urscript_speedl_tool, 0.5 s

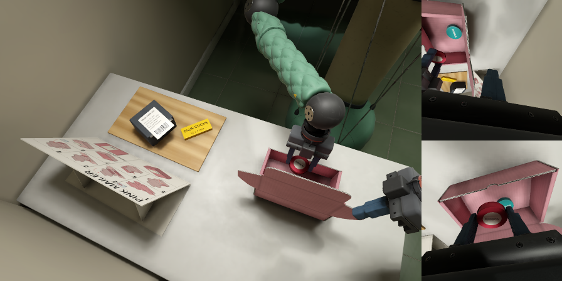R 197 753 294, -12 96 -25, 91 0 -41, 55. L 261 591 115, -60 80 -10, -36 -37 -86, 0. Base. Camera 1671, -8 89 45, 100 9 0

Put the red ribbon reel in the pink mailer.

speedl(in_tool([-0.010, 0.117, 0.019, -0.01, 0.01, -0.06]), a=5) # right
rq_move(134) # right
speedl(in_tool([0.000, 0.000, 0.000, 0.00, 0.00, 0.00]), a=5) # left
rq_move(254) # left
set_base([0.000, 0.000, 0.000])
